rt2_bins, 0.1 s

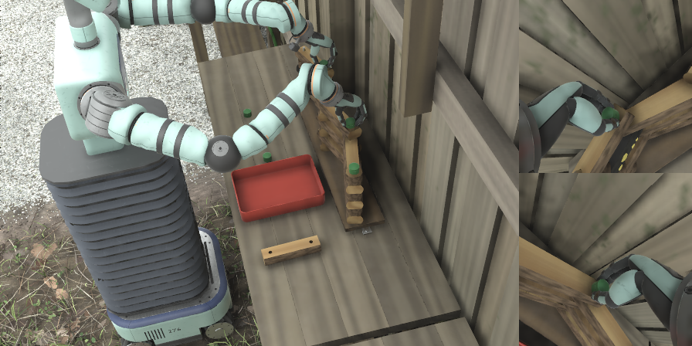R 659 -279 210, 0 0 -100, 100 -1 0, 17, tips 14 24 104, 20 53 106, 6 53 106. L 661 -10 211, 0 0 -100, -100 1 0, 17, tips 14 -23 104, 20 -52 106, 4 -53 105. Base. Camera 285 -1520 1372, 6 70 -72, 97 -20 -11

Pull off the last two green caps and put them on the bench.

0 128 128 129 128 128 128 248 128 128 128 128 128 128 128 128 128 128 128 129 128 128 128 250 127 128 129 128 128 128 128 128 128 128 128 128
